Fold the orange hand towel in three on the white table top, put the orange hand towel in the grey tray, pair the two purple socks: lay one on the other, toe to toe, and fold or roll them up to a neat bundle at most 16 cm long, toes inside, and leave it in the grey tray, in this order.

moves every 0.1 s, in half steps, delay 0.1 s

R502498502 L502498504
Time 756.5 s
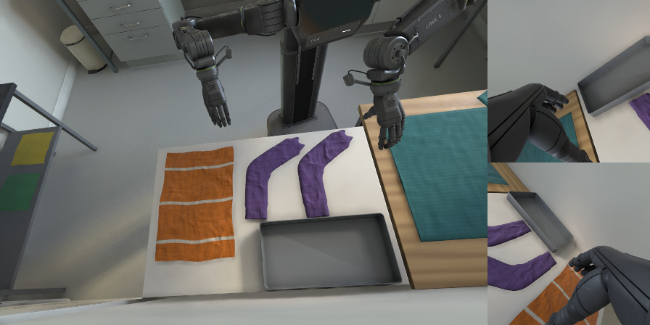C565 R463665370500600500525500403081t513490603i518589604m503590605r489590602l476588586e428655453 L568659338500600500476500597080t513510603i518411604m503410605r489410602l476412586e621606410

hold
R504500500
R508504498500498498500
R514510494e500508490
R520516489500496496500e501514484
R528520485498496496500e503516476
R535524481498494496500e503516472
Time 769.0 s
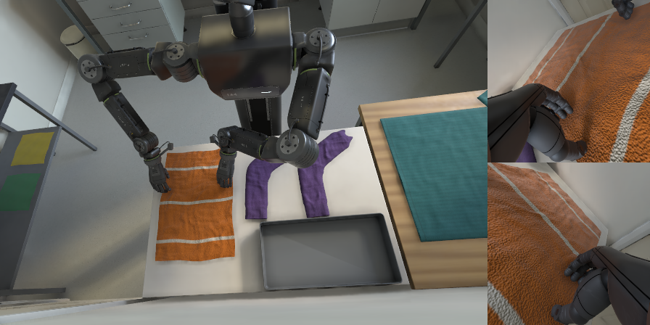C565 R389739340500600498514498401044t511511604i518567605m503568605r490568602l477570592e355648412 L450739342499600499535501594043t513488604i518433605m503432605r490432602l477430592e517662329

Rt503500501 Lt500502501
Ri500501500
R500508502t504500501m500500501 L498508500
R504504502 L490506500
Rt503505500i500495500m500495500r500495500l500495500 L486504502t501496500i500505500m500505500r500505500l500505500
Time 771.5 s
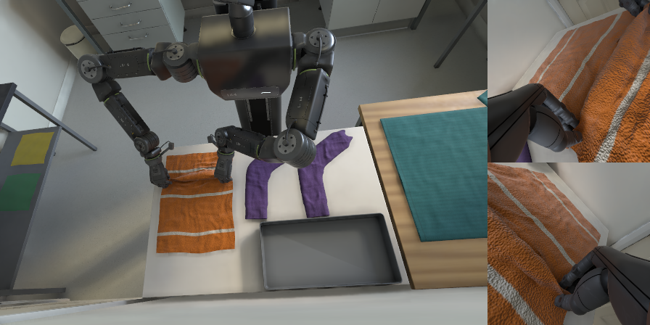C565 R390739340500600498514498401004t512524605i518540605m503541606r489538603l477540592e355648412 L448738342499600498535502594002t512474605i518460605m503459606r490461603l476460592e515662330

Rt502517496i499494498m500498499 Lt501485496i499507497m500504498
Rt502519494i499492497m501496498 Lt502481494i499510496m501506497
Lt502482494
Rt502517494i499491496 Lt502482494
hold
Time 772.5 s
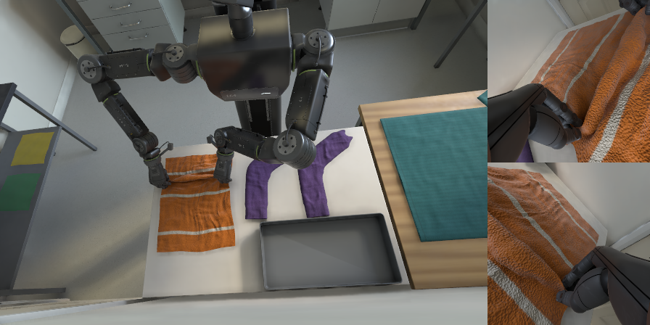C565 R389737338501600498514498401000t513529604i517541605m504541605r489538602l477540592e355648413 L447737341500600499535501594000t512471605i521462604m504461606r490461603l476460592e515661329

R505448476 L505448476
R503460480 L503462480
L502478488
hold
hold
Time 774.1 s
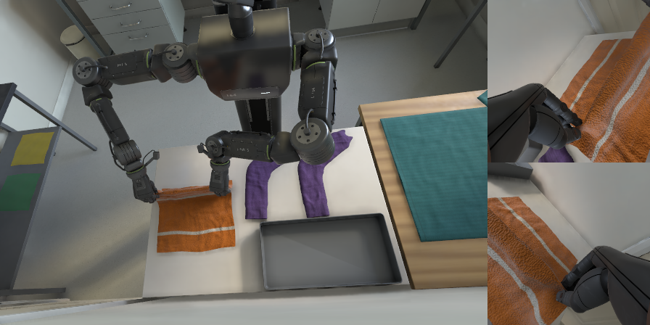C565 R390714315500600500519500402000t513529604i517542605m504541605r489538602l477540592e354646404 L450714319500600501523499597000t512471605i522461604m504461606r490461603l476460592e525645325

R508524378504500502500 L510522378504488500500
R508546384506500502500e517518416 L510546382506488500500e500550500
R507564394e540532383 L509564392506490500500e500586502
R507576404504500502500 L509576404504490500500e496612510
R505578418504500504500 L509580418502490500500e485610516
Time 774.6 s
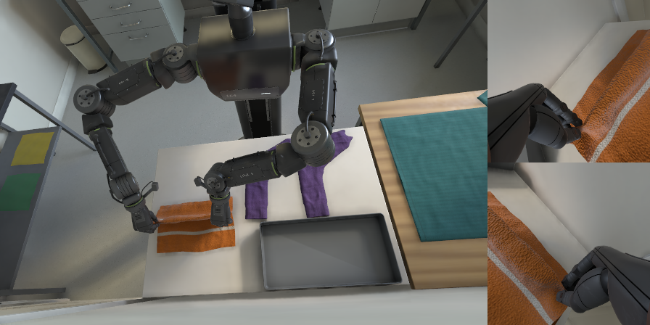C565 R392722291500600505520505402000t513529604i517541605m504541605r489538602l477540592e359651379 L451721294501600505514495599000t513470605i521461604m504461606r490461603l476460592e526647325

R504572432 L510576434502490498500e479600521
R504556452 L509560454e479578521
R503540470500502502500 L507542470500496500500e483554517
R500522486 L506524486498498500500e492532512
L504512496e494516506
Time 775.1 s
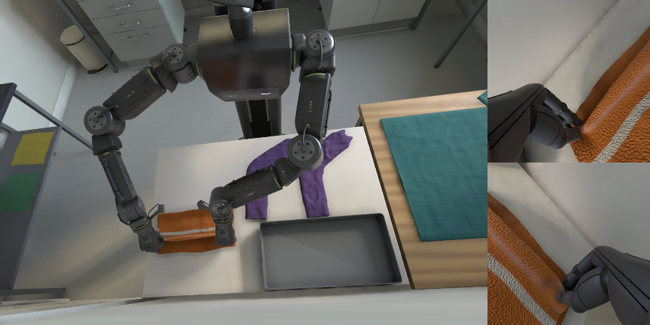C565 R392735278499600507519507402000t513529604i517542605m504541605r489538602l477540592e368658363 L452735281501600508509492599000t513471605i521461604m504461606r490461603l476460592e522667329

hold
hold
hold
R500498500t501515495 L502500500t502484494i495507497m500505497
Rt501507497i501499499m499504500r499508502l498506501 Lt501492497i496499500m499497499r499493501l498494501e496508504
R500500498t500492500i502517502m499515501r498521502l497518502 L502500498t500508500i499486502m499484501r498480502l497479502
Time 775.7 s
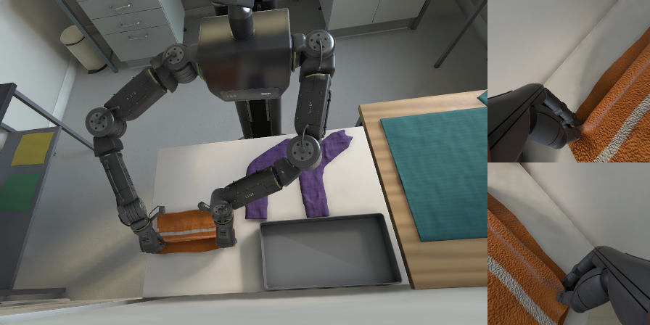C565 R392735278499600507519507402000t513529604i517542605m504541605r489538602l477540592e368658363 L452735281501600507509493599000t512471605i519460605m504461606r490461603l476460592e522668329

R500500496t500481500i501524500m499524501r498528500l499528500 L504500496t501519500i500476501m499472500r499475500l499473500e498518506
R502500496t499478501i500524500m500524500r501520499 L504500494t501522500i500471500m500476500r500477499l502480499e498520508
R504498494t500486500r502509499 L502500494t500514500i499480498r502487498l502488498e496520508
R504498494t500494500r502506499l502507499 L502500494m500494499r501493499l502493499e494516508
R504498494 L502500496e494514506
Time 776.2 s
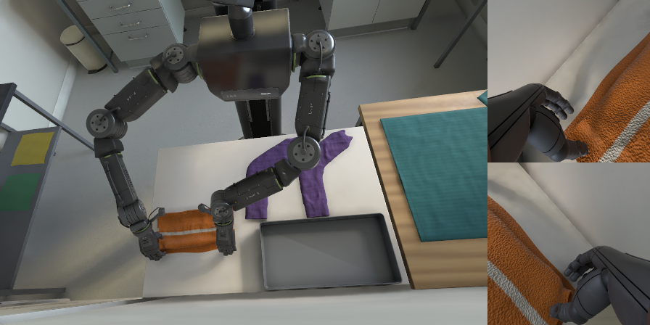C565 R392735276499600507519507402046t513510604i518568606m503569605r489566603l476569592e369659362 L453735279501600507509493599046t513490605i518432606m503432606r489432602l476432592e522671330

R502492494 L502494496
R502486496 L502486496
R506472498 L500472498
R510460502498500500500 L496460500498498502500
R520454509496502500500 L486454508496496502500
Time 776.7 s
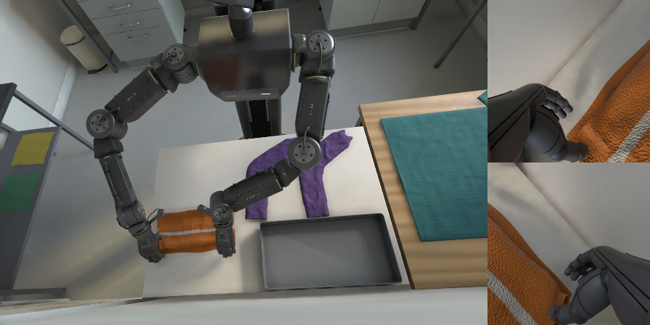C565 R393733275499600507519507402048t513509604i518569606m503570605r490570602l477572592e369658361 L452733278501600507509493599048t512491605i518430605m503431605r489430602l477428592e522671331

R527456517494504500500 L478456513494496500500
R531466519492506498500 L473466517492496500500
R529476519492504498500 L478476515492496500500
R520486513 L486488512
hold
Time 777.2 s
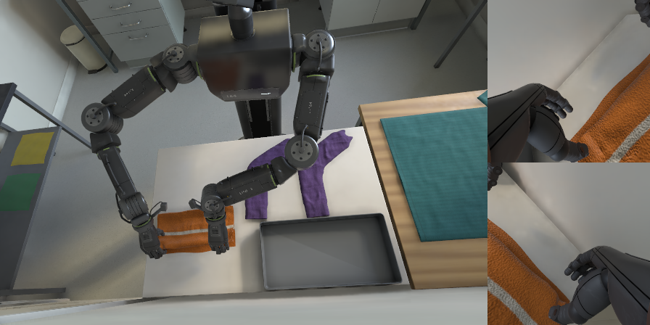C565 R398726277500600502516502401048t513509604i518569606m503570605r490570602l477572592e366656364 L448726280501600502506498600048t512491605i518430605m503431605r489430602l477428592e520668330

hold
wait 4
L504498502
hold
hold
hold
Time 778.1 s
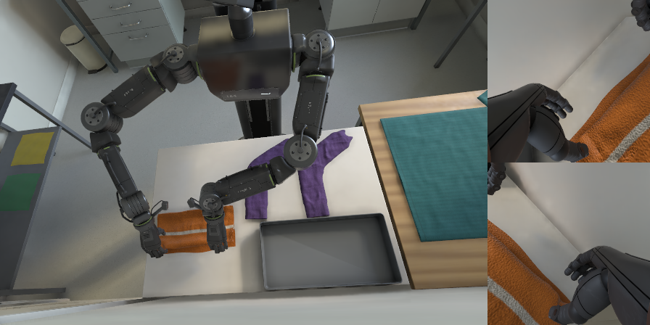C565 R398725278500600502516502401048t513509604i518569606m503570605r490570602l477572592e366655365 L447725280501600502505498600048t512491605i518430605m503431605r489430602l477428592e519668330

R500520500 L504518502500498500500
R498542498500498500500 L504540502500496500500
R496562494500496500500 L504562502
R496568494 L504568500498496500500
R496556496e519520481 L502558502
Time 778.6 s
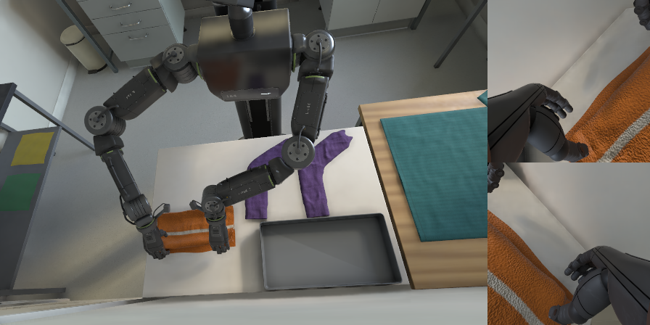C565 R398733277500600502518502402048t513509604i518569606m503570605r490570602l477572592e367658364 L447732280501600502504498600048t512491605i518430605m503431605r489430602l477428592e518671332

R500540500 L502540502
R500520502 L502520502
L504508504500500502500
hold
Rt500504500i500498499m500497500r500497500l500498500 L502506500t500497500i500503500m500503500r500503500l500502500
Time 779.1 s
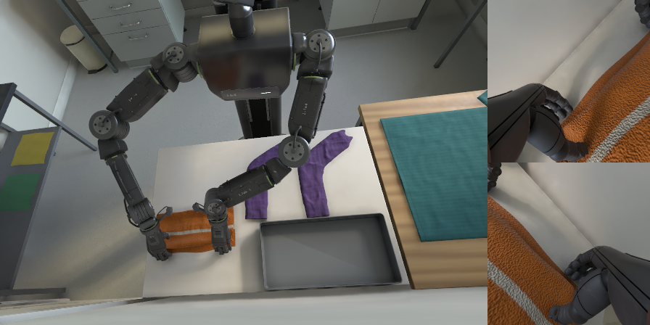C565 R397739276500600501518501402048t512509604i518569606m503570605r490570602l477572592e370661361 L448739281500600501503499600047t513490605i518430605m503431605r489430602l477428592e515675334

Rt500506500i500496500m500495500r500495500l500496500 Lt500495500i500505500m500505500r500505500l500504500
Ri500495500r500495500l500496500 Lr500505500
Ri500495500m500495500r500495500l500496500 Li500505500m500505500r500505500l500504500
Ri500495500m500495500r500495500l500496500 Li500505500m500505500r500505500l500504500
Rt501505500i500495500m500495500r500495500l500496500 L502506500i500506500m500505500r500505500l500504500
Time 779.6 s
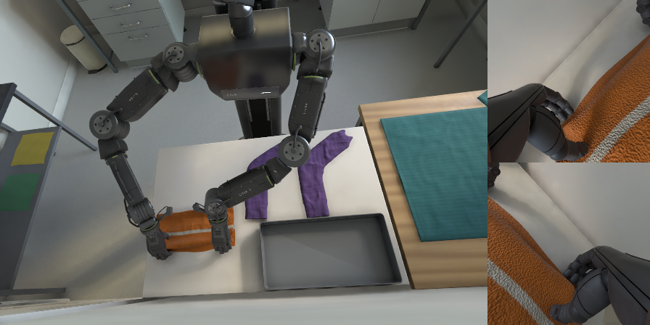C565 R397739276500600502518502402041t512511604i517565605m503564605r490564602l477567592e370661361 L447739281500600502503498600041t512489605i518435606m503437605r489437602l477434592e515675334

Rt501500500i500495500m500495500r500495500l500496500 Lt500499500i500506500m500505500r500505500l500504500
Ri500494500m500495500r500495500l500496500 Li500506500m500505500r500505500l500504500
Ri500494500m500495500r500495500l500496500 Li500506500m500505500r500505500l500504500
Ri500494500m500495500r500495500l500496500 Lt500499500i500507500m500505500r500505500l500504500
Ri500494500m500495500r500495500l500495500 Li500507499m500505500r500505500l500505500
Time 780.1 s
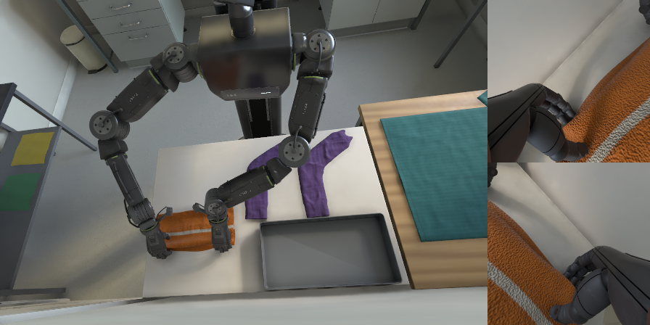C565 R397739276500600502518502402035t512510604i518559606m503556605r490556602l477560592e370661361 L447739280500600501503499600035t512490605i518440606m503444605r489445602l477440592e516675334

Ri500493499m500495500r500495500l500495500 Li500508499m500505500r500505500l500505500
Ri500493499m500495500r500495500l500495500 Li500507499m500505500r500506500l500506500
Ri500493500m500495500r500495500l500494500 Li500505500m500505500r500506500l500506500
Rm500495500r500495500l500494500 Li500504500m500505500r500506500l500506500
Ri500495500m500495500r500495500l500494500 Li500504500m500505500r500506500l500506500
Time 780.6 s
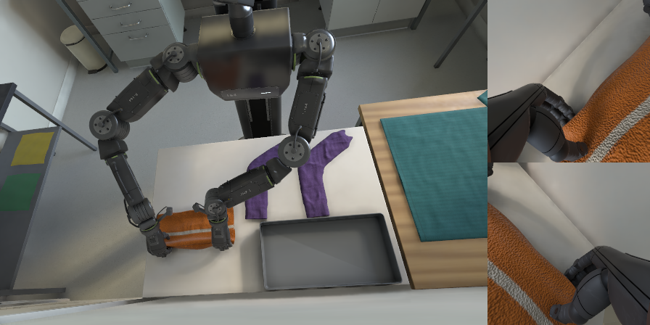C565 R397739276500600502518502402026t512510604i518550606m503549605r490548602l477552592e370661361 L447739281500600502503498600026t512490604i518450605m503452605r489453602l476449592e516675334

Ri500493500m500495500r500495500l500494500 Li500505500m500505500r500506500l501506500
Ri500493499m500494499r500495500l500494500 Li500505500m500505500r500506500l501506500
Ri500492498m500494499r500495500l501494500 Li500505500m500506500l500506500
Ri500493498m500495500r500495500l501494500 Li500506499l500505499
Rt501510500i500497500m500500499 Li500506499
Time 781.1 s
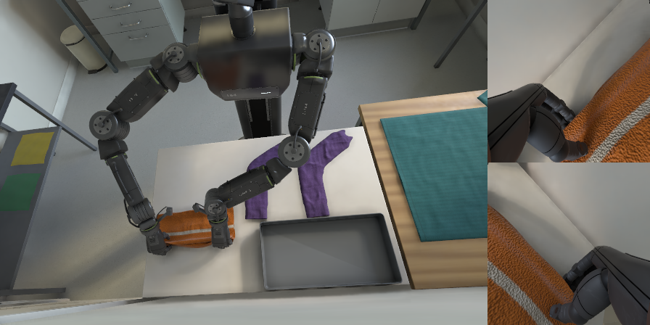C565 R397739276500600502518502402018t512511604i518541605m503540605r490541603l477543592e370661361 L447739280500600502503498600019t512490604i518456606m503460605r489461603l476458592e516675334

Rt501518498i499495498m500499499 Lt500495500
Rt502525496i499491496m500496498 Lt501485499i499503499m501502499
Rt502524495i499491496m501495498 Lt501477497i499506498m501504498
Rt502519495i499492496m501494498 Lt502473494i499508496m501505497
Rt502519495 Lt502476495i499509496
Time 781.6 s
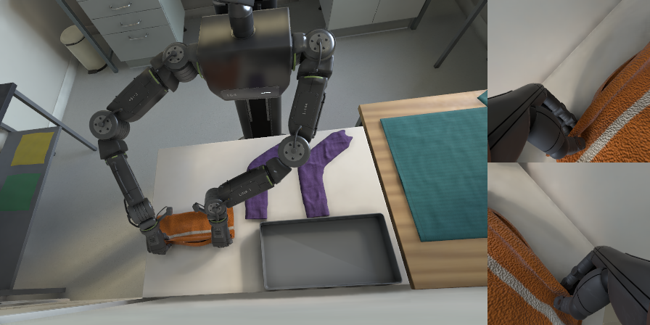C565 R397739276500600502518502402003t513521604i518537603m504538604r490538603l477540592e370661361 L447739281500600502503498600006t512481604i518462604m504463605r489462603l477460591e516675334

R502504502 Lt502481495
R500498502t502519495 L502498502t502482495
R500490504 L504490502i501509496
R500474506 L504474504
R502458510 L502458508
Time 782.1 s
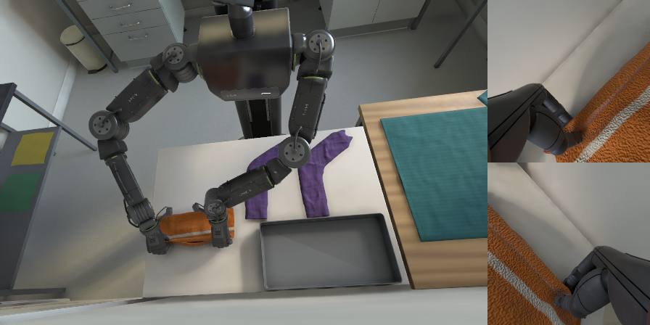C565 R397738276500600502518502402001t513523604i516536603m504537604r490538602l477540592e370660361 L447738280500600502503498600000t512475604i515462604m504463605r489462603l477460591e516675334

R502450512 L502450510
R502454510 L502456512
R502470508 L502470508
hold
hold
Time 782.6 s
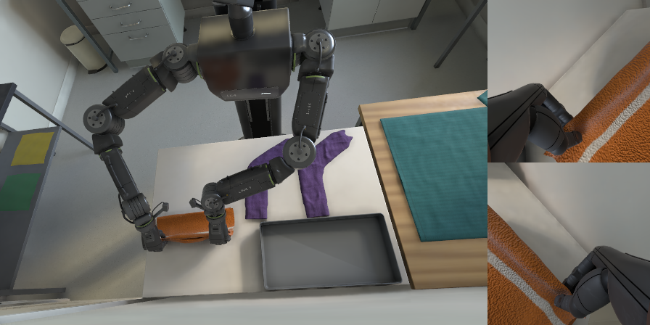C565 R397730278500600502518502402001t513523604i516536603m504537605r490538602l477540592e367657364 L447730282500600501503499600000t512475604i516462604m504463605r489462603l477460591e519672332

hold
R502478510498498500500 L504480510498500500500
R501456518496498500500 L505456518496500500500
R505424528494500500500 L511424528494500500500e527458479
R511404534492500500500 L517402533492500500500e535432473
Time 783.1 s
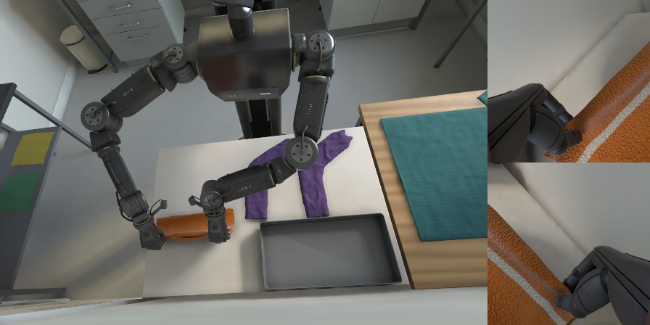C565 R397726279500600500519500402001t513523604i516536603m504537605r490538602l477540592e365656366 L448726283500600500503500600000t512475604i516462604m504463605r489462603l477460591e520671331

R525390533490500498500 L531390531490500500500e541400467
R539388527490500498500 L545388527490500500500e553382472
R561400518490502498500 L567402518492500500500e563370478
R582418509492502498500 L588418509494502500500e576386488
R604438501492502500500 L608440499494502500500e600414499
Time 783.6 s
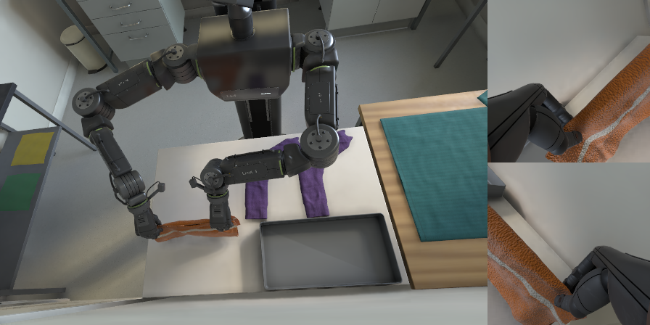C565 R404704284501600493518493402001t513523604i516536603m504537604r490538602l477540592e361649374 L456704288499600492503508600000t512475604i516462604m504463605r489462603l477460591e530651325

R620454496494502500500e530494441 L622456494496504500500
R630466494494504500500e540500427 L628468492496504500500
R634472494e551500420 L632472490496504498500
R634482498496504498500e557500418 L634482494
R634488500 L634490496
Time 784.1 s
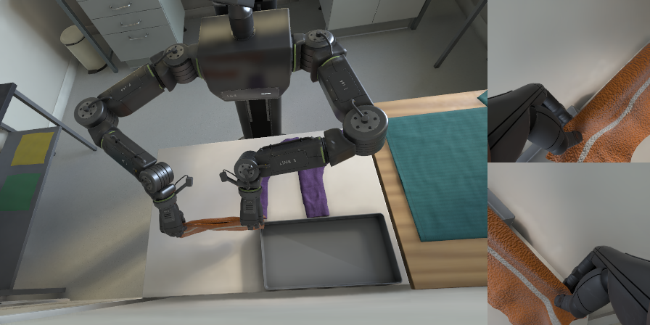C565 R430695283501599489516489402001t513523604i516536603m504537605r490538602l477540592e367648362 L481695287499599488506512599000t513475604i516462604m504463605r489462603l477460591e554638327

R634496502 L634496500500500500500
R634498502 L636498500e614498560
R634502502 L638502502
R634502504 L636504502
R634504504e604502431 L636504502
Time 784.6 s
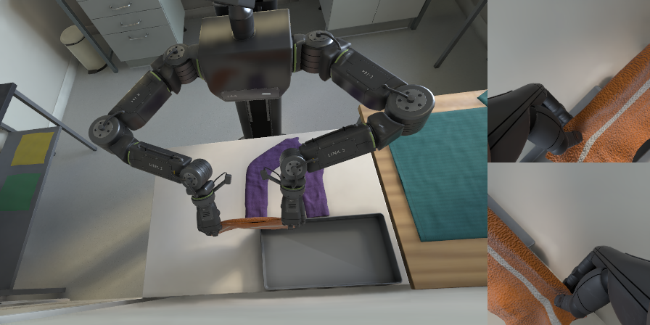C565 R458695283502599488515488402001t513523604i516536603m504537605r490538602l477540592e383649345 L510695286499599488506512599000t513475604i516462604m504463605r489462603l477460591e580637338

R634504504e610498437 L636504502
R632504504e618494444 L636502500
R630506504 L632506500
R614518502 L618516500
R596534499500500500500 L598534497502500498500
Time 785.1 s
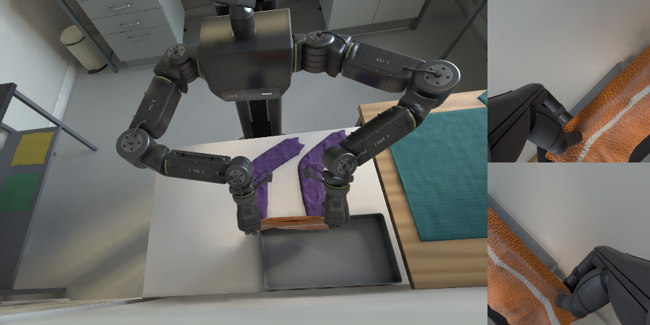C565 R487696284502599488515488402001t513523604i516537603m504537605r490538602l477540592e406649332 L538696286499599488506512599000t513475604i516462604m504463605r489462603l477460591e599639357

R566560494502500500500 L570558492e517516527
R538580487504500500500 L544578485504500498500
R519590475504498500500 L523588473504500498500
R509590462504498500500 L511590460504500498500
R504584446e538540503 L506584444504500498500
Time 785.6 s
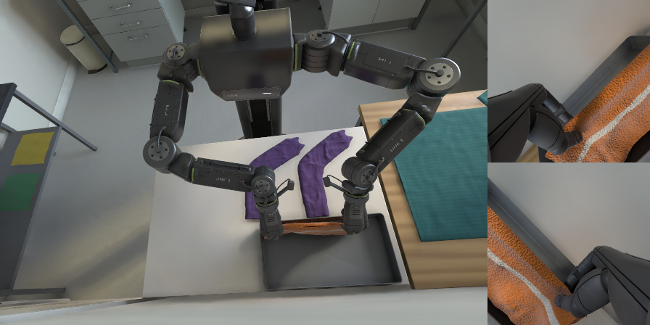C565 R499710281501600491515491402001t513523604i516537603m504537605r490538602l477540592e421656329 L551710283499600490506510599000t513475604i516462604m504463605r489462603l477460591e603644363

R500578434502500500500e544534503 L504576432
R498572424 L502570424502500500500
R498568422 L502566422e444526436
R498564426 L502562426e442530440
R498556434 L500556434e444526448
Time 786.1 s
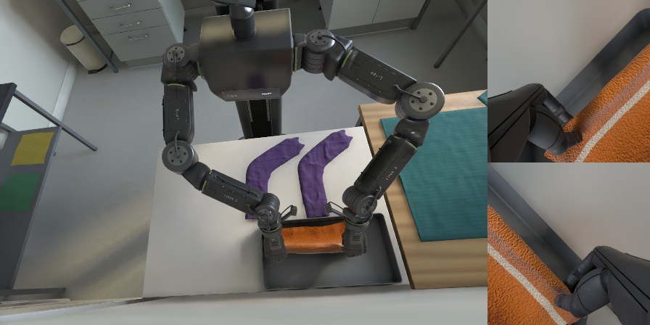C565 R500726266501600493515493401001t513523604i516537603m504537605r490538602l477540592e431664330 L552726268499600493506507600000t513475604i516462604m504463605r489462603l477460591e594649351

R496542450496500500500e560536514 L500544450
R495530466e546532515 L499530464496500498500
R495516482
R494508494 L498506492
hold
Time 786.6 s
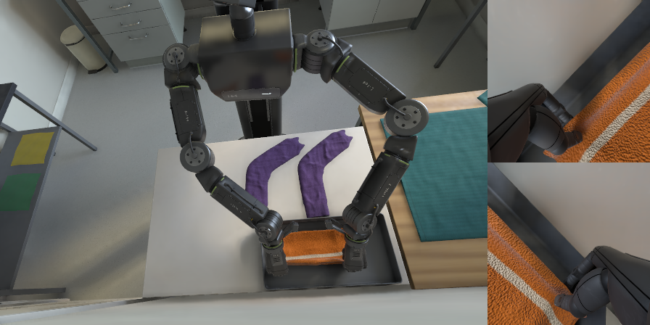C565 R501734257501600492515492402001t513523604i516537603m504537605r490538602l477540592e442670333 L552734259500600492506508599000t513475604i516462604m504463605r489462603l477460591e586654344

hold
hold
Rm500496498 L496498500498498500500
R494500500498500500500t501512497i501499499m499503500r499506501l498505500 L498498498t501489497i501503499m499498500r500495500l498495501
R494500498t500502499i502513503m499511501r499514501l498515501 L498498496498500500500t500499500i502488502m499490500r499487501l498488502
R494500496496500500500t500495501i501518502m499519501r499518500l499519500 L498498496498500500500t500506501i502479502m499481502r499481501l499481501
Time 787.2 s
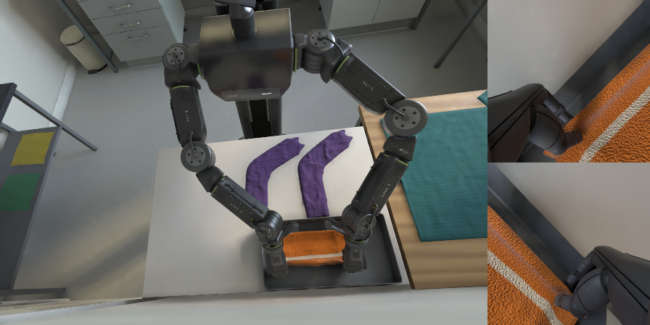C565 R501734256501600491515491402001t513524604i516538604m504538605r489539603l477541592e443670333 L552734259500600491506509599001t513475604i516462604m504462605r489461602l476459591e586654343

R496500496t499491501i500519501m500516500r500516499l501516500 L496500496t499509501i501479500m500479501r500482500l501484500
R498500496i500514500m500513500r501510499l502508499 L494498494496500500500m500486500r501490499l502490499
R498498496498500500500t500497500r501506499l501505499 L496498494t500503500i500495500r501495499l502495499
R498494496496500500500i500502500 L496494494496500500500i500499500
R498480498494500498500 L498482498496500502500
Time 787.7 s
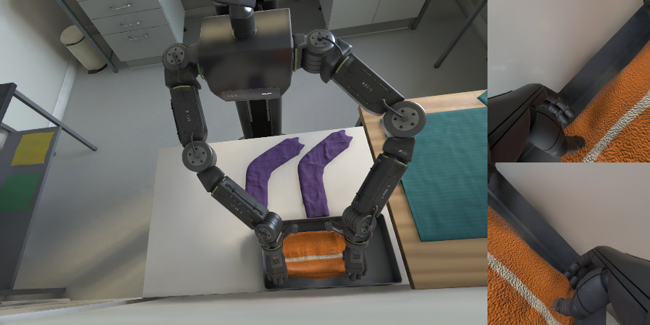C565 R501734255501599490515490402029t513518605i517560606m503559605r489560602l477561592e444671333 L552734257500599489506511599030t512482605i518439605m503440605r489440602l477439592e585655343

R496464502494500498500 L496464502494500502500l500499500
R489444520 L491444520
R481432541 L481430539498500500500
R462432563502498500500 L464432565502500498500
R442444576506494502500t500498500i500502500m500502500r500502500l500502500 L445444582506502498500t500503500i500497500m500497500r500497500l500497500e527466523
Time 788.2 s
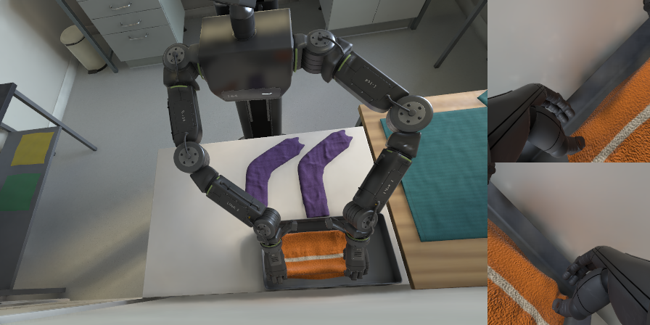C565 R500726256502599486515486402030t513518604i517560606m503560605r489561602l477563592e436668331 L551726259499599486506514599030t513482605i518439605m503439605r489439602l477437592e589652346

R414464573508488502500t500497500i500503500m500503500r500503500l500503500e376474504 L423464586508502500500
R392482563508482502500e367476518 L405482583508504500500
R374496552508476502500e365478530 L393496577508504500500
R366504548508474502500e367482542 L388504574
R364506546506474502500e370480552 L384506572506504500500
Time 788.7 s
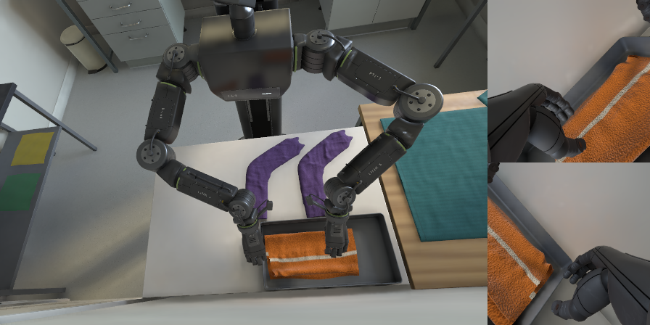C565 R482719270502599490524490404035t513515604i517563606m503563605r489564602l477565592e409663333 L536719275499600490507510599036t513485605i518436605m503436605r489436602l477434592e591648348

R362506546506474502500 L386506572
R362506546506474502500 L386506572504504498500
R364506546506474502500 L386506572504504498500
R365506544504474502500 L386504570504504500500
R365506544504474502500e416466575 L386506570506504500500e417518453
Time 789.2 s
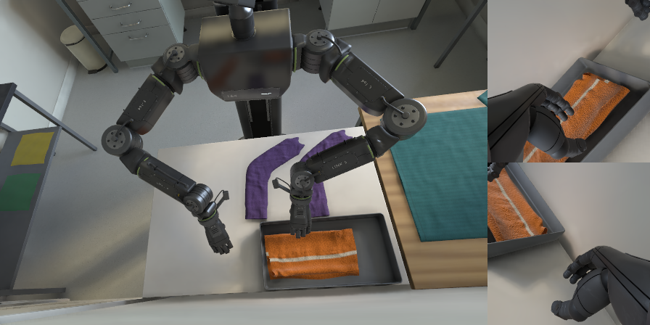C565 R453720279502600494542494410036t513515604i517563606m503563605r489564602l477565592e383658346 L511720290500600493510506599036t513485605i518436605m503436605r489436602l477434592e581651340

R365506544504474502500 L386506570e408508451
R365506544504474502500 L386506572504504500500e388480446
R365506542504474502500 L386506572504504500500e374464450
R367504542504474502500 L388504570504504500500e359450457
R369504542504474502500e460492571 L392504569504502500500e363458472
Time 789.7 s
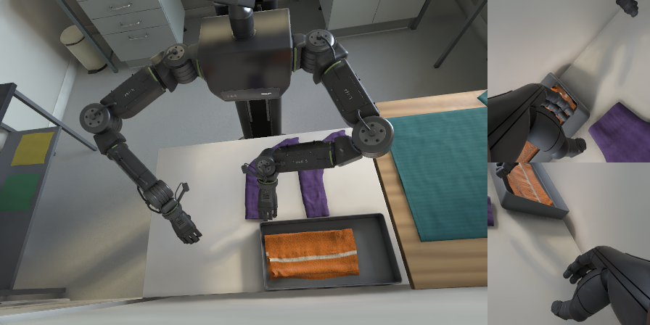C565 R424722288501600497559497420036t513515604i517563606m503563605r489564602l477565592e367652363 L486722305500600497512503599036t513485605i518436605m503436605r489436602l477434592e560651329

R375504542504476502500 L396506567504502500500e363468482
R393504537504478502500 L410504557504502500500e384478492
R417502529502482500500 L431502546e410484499
R451500516 L461500529502502500500e450498500
L483500515e478502501
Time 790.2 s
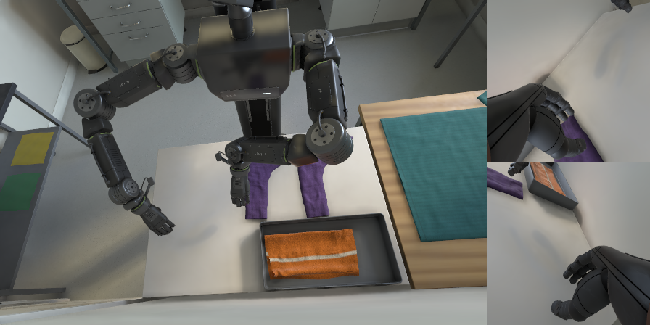C565 R399723296501600499572499430036t513515604i517563606m503563605r489564602l477565592e360651376 L465723318500600499514501599036t513485605i518436605m503436605r489436602l477434592e534644325

hold
hold
hold
hold
hold
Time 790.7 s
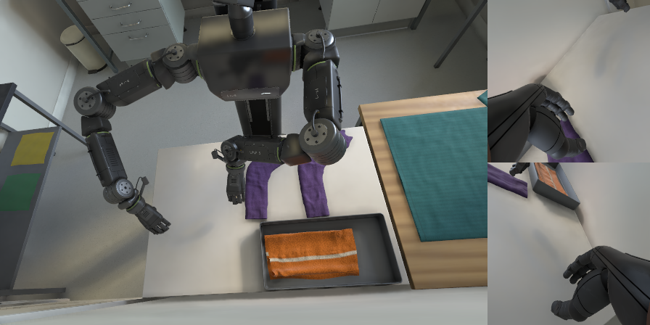C565 R396723297501600499573499432036t513515604i517563606m503563605r489564602l477565592e359651377 L463723320500600500514500599036t513485605i518436605m503436605r489436602l477434592e531644325

hold
B497500506
B492500518
B487500531
R504494506500500502500 B482500543
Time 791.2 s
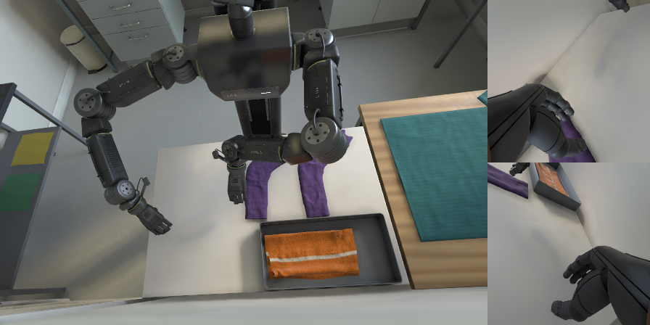C565 R399724296501600500575499434036t513515604i517563606m503563605r489564602l477565592e360651376 L465724321500600500512500599036t513485605i518436605m503436605r489436602l477434592e533644327

B477499553
B473499562
B470499569
B468499574
B467498578
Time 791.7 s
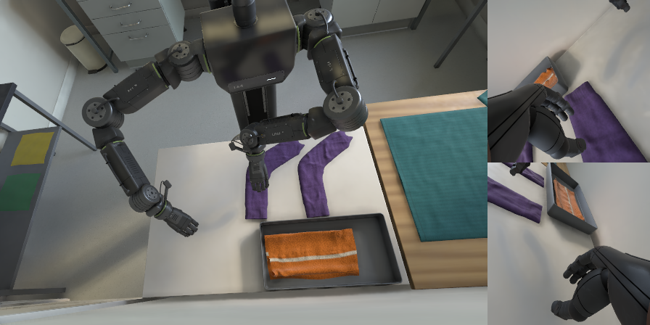C565 R425723294500600500587500450036t513515604i517563606m503563605r489564602l477565592e371651365 L485723331500600500492500600036t513485605i518436605m503436605r489436602l477434592e550644351

B466498579
B467498577
B468499573
B471499567
B474499560
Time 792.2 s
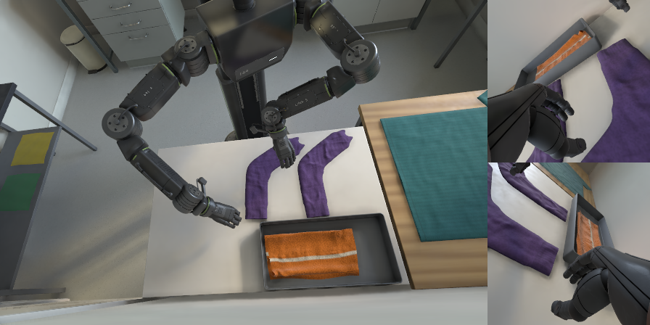C565 R461723300500600500597500476036t513515604i517563606m503563605r489564602l477565592e390651353 L508723353500600500464500593036t513485605i518436605m503436605r489436602l477434592e565644390

B479499551
B483500540
B488500528
B493500515
hold
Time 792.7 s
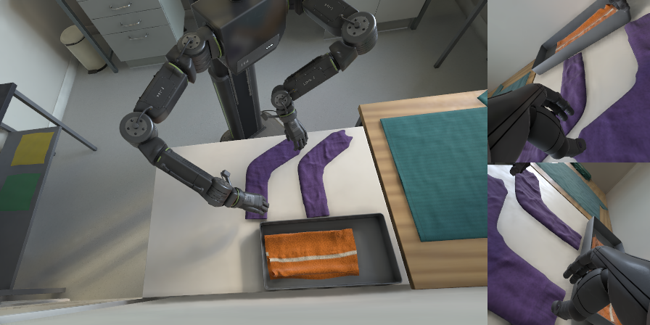C565 R482723309500600500600500494036t513515604i517563606m503563605r489564602l477565592e403651348 L519723369500600500449500586036t513485605i518436605m503436605r489436602l477434592e569644415

hold
hold
hold
hold
R504512504 L502514502
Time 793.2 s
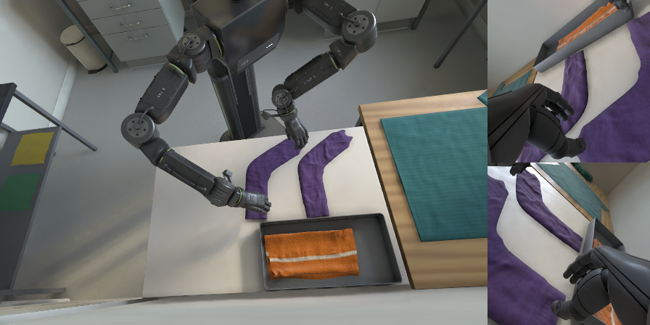C565 R483723309500600500600500494036t513515604i517563606m503563605r489564602l477565592e403651348 L519723369500600500448500585036t513485605i518436605m503436605r489436602l477434592e569644417

R508530502500498502500 L506532500
R512552500 L510552498502500502500
R512564498500498504500 L512564498
R510562500 L510562500502498502500e494542500
R506552502 L506554502e492532498
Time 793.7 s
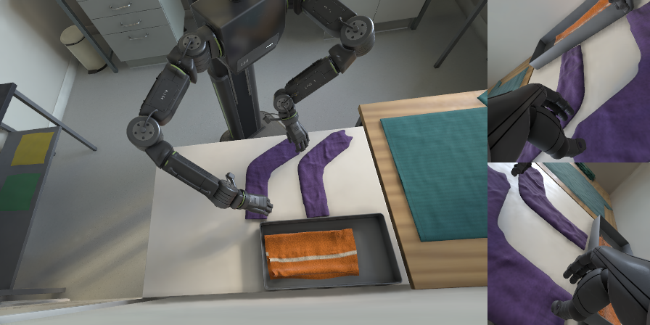C565 R484731309499600500600501495036t513515604i517563606m503563605r489564602l477565592e407654346 L521731369500600501448499585036t513485605i518436605m503436605r489436602l477434592e569650417

R504538504 L502538502
R502526502 L500526502
R502512502 L500512502500500500500
R500504502
hold
